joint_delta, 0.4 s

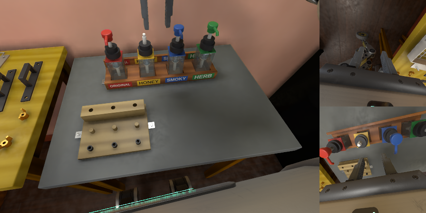R joints 100 21 -82 78 97 -104 59, 491 -84 1022, -1 0 -100, -1 -100 0, 44. L joints 84 140 -82 116 105 -96 -113, 92 526 936, 0 -17 -99, 100 -1 0, 45. Torso joints 351. Base. Head -11 56. Camera 109 -14 1212, 55 -11 -83, -20 -98 0

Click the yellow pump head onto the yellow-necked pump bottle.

R481416485375468525479500 L501504497498500501498500
